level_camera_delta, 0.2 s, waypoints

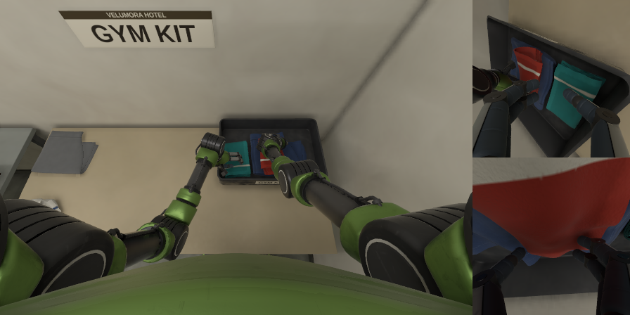R 207 975 564, 0 86 52, -100 0 1, 77, tips 0 -49 145, 12 48 145, -12 41 147. L -5 864 389, 60 79 16, -76 62 -20, 36, tips 0 27 146, 12 -26 146, -12 -26 147. Base. Head 0 64. Camera 1028, 0 90 44, 100 0 0

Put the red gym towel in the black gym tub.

R500500500500500500482t500516499i500488500m500490499 L500500500500500500499t500500500i500500500m500500500
